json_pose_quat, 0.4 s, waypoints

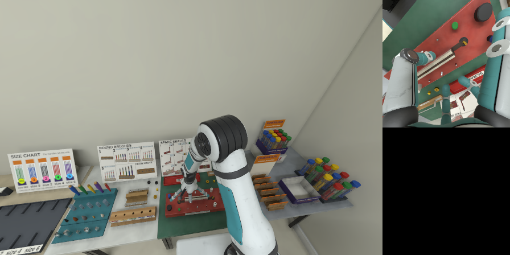R 435 143 133, 0 0 -100, 100 0 0, 62, tips 0 -47 147, 113 -37 129, 20 28 137, -21 28 137, -113 -37 129. Base. Camera 29 178 956, 80 -9 -60, -11 -99 0
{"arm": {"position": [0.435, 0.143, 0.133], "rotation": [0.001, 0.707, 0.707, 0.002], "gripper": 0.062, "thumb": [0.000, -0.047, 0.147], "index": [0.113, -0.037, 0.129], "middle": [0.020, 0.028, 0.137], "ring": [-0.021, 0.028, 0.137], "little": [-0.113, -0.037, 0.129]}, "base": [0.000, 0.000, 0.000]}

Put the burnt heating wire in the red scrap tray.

{"arm": {"position": [0.426, 0.105, 0.131], "rotation": [0.002, 0.708, 0.707, 0.000], "gripper": 0.031, "thumb": [0.000, -0.029, 0.133], "middle": [0.011, 0.015, 0.132], "ring": [-0.011, 0.016, 0.132], "little": [-0.113, -0.036, 0.129]}}
